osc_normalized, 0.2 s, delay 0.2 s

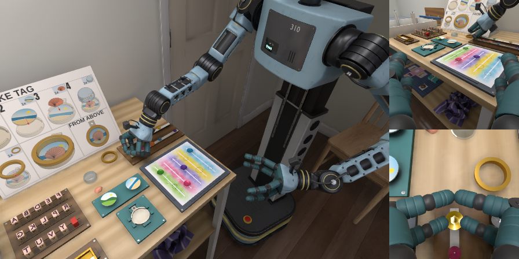R 668 -74 849, 62 16 -76, 26 -97 0, 0, tips 19 -7 109, 19 8 109, -19 15 109, -19 -15 109. L 383 241 924, 82 -57 -7, -57 -82 -2, 112, tips 19 66 131, 19 -66 131, -19 -66 131, -19 66 131. Base. Camera 762 541 1500, -38 -64 -66, -88 48 4

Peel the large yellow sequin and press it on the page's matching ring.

[0.001, 0.001, 0.035, 0.000, 0.000, 0.000, 1.00, 0.000, -0.007, -0.001, 0.000, 0.017, 0.008, 0.000, 0.019, 0.008, 0.000, -0.018, 0.008, 0.000, 0.000, 0.000, 0.000, 0.000, 0.000, -1.00, 0.000, 0.000, 0.000, 0.000, 0.000, 0.000, 0.000, 0.000, 0.000, 0.000, 0.000, 0.000, 0.000, 0.000, 0.000]
